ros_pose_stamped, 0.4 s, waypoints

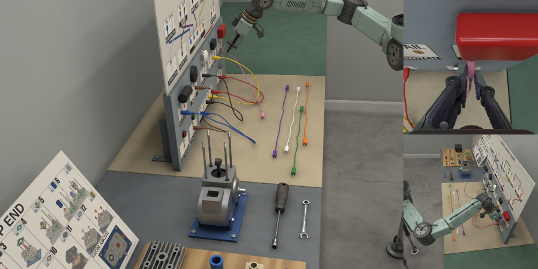R 858 -192 157, 56 0 -83, 0 -100 0, 11. Base. Camera 513 1501 812, 24 -82 -52, -97 -23 -8
pose: {position: {x: 0.8578, y: -0.1924, z: 0.1571}, orientation: {x: 0.957, y: -0.002, z: 0.292, w: 0.000}}
gripper: {position: 0.0114}
base: {forward: 0.0000, left: 0.0000, turn_left: 0.000}

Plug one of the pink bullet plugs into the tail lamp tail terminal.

pose: {position: {x: 0.8547, y: -0.1933, z: 0.1676}, orientation: {x: 0.941, y: 0.007, z: 0.338, w: -0.001}}
gripper: {position: 0.0000}
base: {forward: -0.0002, left: -0.0003, turn_left: 0.000}
